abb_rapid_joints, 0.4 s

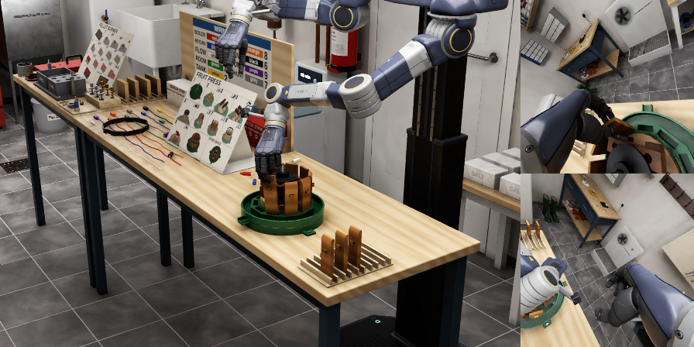R joints 62 91 -72 103 88 -71 11, 500 -212 433, 0 0 -100, 86 50 0, 28, tips 15 17 125, 15 77 125, 6 44 74, -10 40 66, -21 39 60. L joints -14 64 -89 59 33 -97 109, 500 -48 158, -5 11 -99, -82 -57 -2, 7, tips 15 -36 124, 24 -58 125, 7 -58 125, -10 -42 56, -22 -41 51. Torso joints 786. Base. Camera 1618 1647 979, -50 -78 -37, -84 54 -1
T_ROB_R: MoveAbsJ [62.2,90.9,-72.3,102.6,87.8,-70.7,11.1], vmax, fine, tool0;
T_ROB_R: g_MoveTo 28.3;
T_ROB_R: Set_thumb [15.1,17.0,124.5];
T_ROB_R: Set_index [14.8,76.8,125.0];
T_ROB_R: Set_middle [6.0,43.7,74.4];
T_ROB_R: Set_ring [-9.8,40.4,65.8];
T_ROB_R: Set_little [-21.5,39.2,59.8];
T_ROB_L: MoveAbsJ [-13.6,63.8,-89.4,58.7,33.2,-96.7,109.3], vmax, fine, tool0;
T_ROB_L: g_MoveTo 6.6;
T_ROB_L: Set_thumb [15.4,-36.1,124.3];
T_ROB_L: Set_index [23.7,-57.8,125.2];
T_ROB_L: Set_middle [6.6,-57.5,125.4];
T_ROB_L: Set_ring [-10.0,-42.3,56.2];
T_ROB_L: Set_little [-21.8,-41.2,51.0];
Set_torso [786.2];
Set_base [0.0,0.0,0.0];

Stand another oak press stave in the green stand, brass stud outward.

T_ROB_R: g_MoveTo 28.0;
T_ROB_R: Set_thumb [14.9,16.8,124.5];
T_ROB_R: Set_index [14.5,76.4,125.0];
T_ROB_R: Set_middle [5.9,43.3,74.7];
T_ROB_R: Set_ring [-9.8,40.4,65.9];
T_ROB_R: Set_little [-21.3,39.2,59.9];
T_ROB_L: MoveAbsJ [-10.5,62.0,-90.6,62.8,30.9,-95.5,112.2], vmax, fine, tool0;
T_ROB_L: g_MoveTo 0.0;
T_ROB_L: Set_thumb [17.4,-55.4,117.1];
T_ROB_L: Set_index [21.9,-48.2,121.5];
T_ROB_L: Set_middle [5.4,-47.0,120.3];
T_ROB_L: Set_ring [-10.5,-41.8,56.8];
T_ROB_L: Set_little [-21.1,-40.4,51.7];
Set_base [0.0,0.1,0.0];
